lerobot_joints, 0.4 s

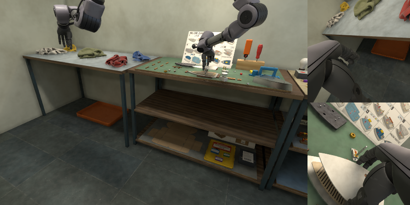R joints -43 10 108 -34 -53 78, 188 -398 851, -4 -5 -100, 59 -80 1, 82, tips 15 0 125, 25 97 126, 5 96 125, -11 41 61, -27 38 55. L joints 21 21 80 23 -65 -4, 592 425 985, 0 0 -100, -100 0 0, 96, tips 15 12 123, 26 -105 124, 5 -106 125, -16 -106 122, -40 -102 103. Torso joints 611. Base. Camera -704 487 1141, 80 -42 -43, -47 -88 1
{"right_j1.pos": -42.6, "right_j2.pos": 9.6, "right_j3.pos": 108.1, "right_j4.pos": -34.5, "right_j5.pos": -53.1, "right_j6.pos": 78.2, "right_grip.pos": 85, "right_thumb_x.pos": 15.3, "right_thumb_y.pos": 0.1, "right_thumb_z.pos": 124.6, "right_index_x.pos": 25.1, "right_index_y.pos": 97.4, "right_index_z.pos": 125.9, "right_middle_x.pos": 5.0, "right_middle_y.pos": 96.2, "right_middle_z.pos": 125.0, "right_ring_x.pos": -11.5, "right_ring_y.pos": 41.0, "right_ring_z.pos": 61.2, "right_little_x.pos": -27.3, "right_little_y.pos": 38.5, "right_little_z.pos": 55.0, "left_j1.pos": 21.2, "left_j2.pos": 21.2, "left_j3.pos": 80.2, "left_j4.pos": 22.5, "left_j5.pos": -65.1, "left_j6.pos": -3.9, "left_grip.pos": 100, "left_thumb_x.pos": 15.0, "left_thumb_y.pos": 12.0, "left_thumb_z.pos": 123.1, "left_index_x.pos": 25.9, "left_index_y.pos": -105.4, "left_index_z.pos": 124.4, "left_middle_x.pos": 5.0, "left_middle_y.pos": -106.2, "left_middle_z.pos": 125.3, "left_ring_x.pos": -16.1, "left_ring_y.pos": -106.3, "left_ring_z.pos": 121.7, "left_little_x.pos": -39.7, "left_little_y.pos": -102.0, "left_little_z.pos": 103.2, "t1.pos": 611.3, "forward.pos": 0.0, "left.pos": 0.0, "turn_left.pos": 0.0}

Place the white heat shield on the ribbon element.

{"right_j1.pos": -42.4, "right_j2.pos": 9.7, "right_j3.pos": 107.3, "right_j4.pos": -34.6, "right_j5.pos": -51.6, "right_j6.pos": 77.4, "right_grip.pos": 67, "right_thumb_x.pos": 14.8, "right_thumb_y.pos": 10.8, "right_thumb_z.pos": 124.4, "right_index_x.pos": 24.9, "right_index_y.pos": 94.1, "right_index_z.pos": 126.0, "right_middle_x.pos": 5.0, "right_middle_y.pos": 89.6, "right_middle_z.pos": 124.9, "right_ring_x.pos": -11.5, "right_ring_y.pos": 41.0, "right_ring_z.pos": 59.2, "right_little_x.pos": -27.3, "right_little_y.pos": 38.5, "right_little_z.pos": 54.0, "left_j1.pos": 21.2, "left_j2.pos": 21.2, "left_j3.pos": 80.2, "left_j4.pos": 22.5, "left_j5.pos": -65.1, "left_j6.pos": -3.9, "left_grip.pos": 100, "left_thumb_x.pos": 15.0, "left_thumb_y.pos": 12.0, "left_thumb_z.pos": 123.1, "left_index_x.pos": 25.9, "left_index_y.pos": -105.4, "left_index_z.pos": 124.4, "left_middle_x.pos": 5.0, "left_middle_y.pos": -106.2, "left_middle_z.pos": 125.3, "left_ring_x.pos": -16.1, "left_ring_y.pos": -106.3, "left_ring_z.pos": 121.7, "left_little_x.pos": -39.7, "left_little_y.pos": -102.0, "left_little_z.pos": 103.2, "t1.pos": 611.3, "forward.pos": 0.2, "left.pos": 0.1, "turn_left.pos": 0.0}
